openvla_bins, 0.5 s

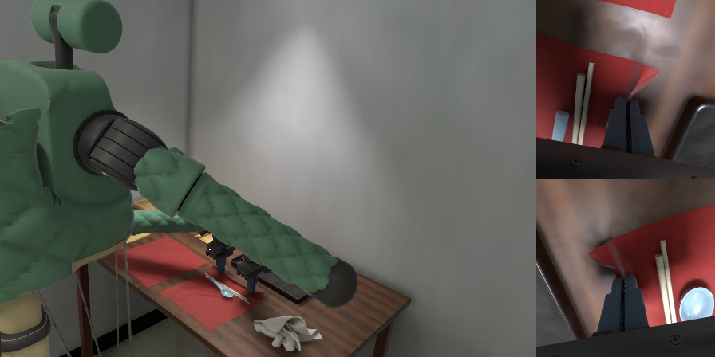R -58 387 1611, -7 92 38, -67 24 -71, 2. L -175 337 1709, -7 92 38, 67 -24 71, 2. Base. Camera 957, 9 -93 -35

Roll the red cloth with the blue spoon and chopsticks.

121 115 113 148 136 112 7 121 114 113 148 136 111 7 128 128 128
